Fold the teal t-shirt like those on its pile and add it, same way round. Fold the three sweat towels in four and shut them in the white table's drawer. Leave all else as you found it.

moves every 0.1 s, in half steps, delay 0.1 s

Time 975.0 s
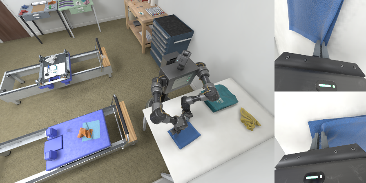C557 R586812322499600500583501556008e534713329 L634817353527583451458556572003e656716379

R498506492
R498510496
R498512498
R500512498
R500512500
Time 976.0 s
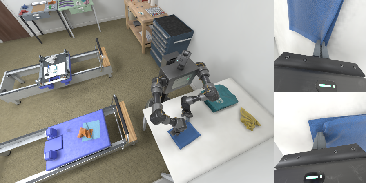C557 R586817320499600500583501556000e534716329 L634817353527583451458556572003e656716379

R500512500e506500500
R500500500e500500500
hold
hold
hold
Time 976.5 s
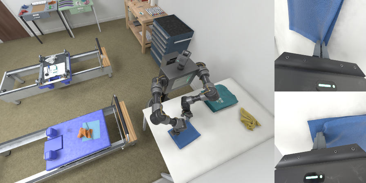C557 R586817320499600500583501556000e534717329 L634817353527583451458556572003e656716379

hold
hold
R494500502
R490502506502500498500
R486502508
R486504508
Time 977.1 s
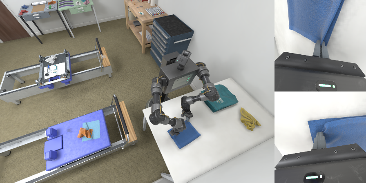C557 R585818321500600500583500556000e533717329 L634817353527583451458556572003e656716379

R486502508
R486504508
R484504508
R484504508
R482504508
